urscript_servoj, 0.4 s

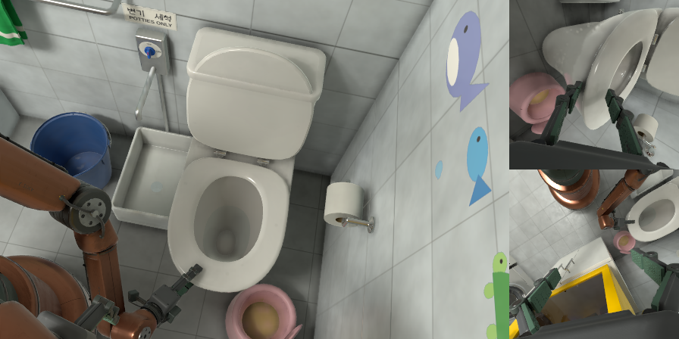R joints 106 31 -69 84 -77 98 -104, 507 74 1065, 0 0 -100, 0 100 0, 138. L joints 36 20 -88 52 14 -86 64, 504 366 437, 18 78 -60, 13 58 80, 53. Torso joints 338. Camera 679 125 1770, -10 44 -89, 91 40 9
servoj([1.8581, 0.5478, -1.2006, 1.4584, -1.3496, 1.7108, -1.8123]) # right
rq_move(0) # right
servoj([0.6237, 0.3542, -1.5313, 0.9136, 0.2375, -1.5070, 1.1096]) # left
rq_move(156) # left
set_torso([0.338])

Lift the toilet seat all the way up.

servoj([1.8583, 0.5484, -1.2002, 1.4603, -1.3493, 1.7108, -1.8109]) # right
servoj([0.6181, 0.4360, -1.4974, 1.0732, 0.2091, -1.5769, 1.1156]) # left
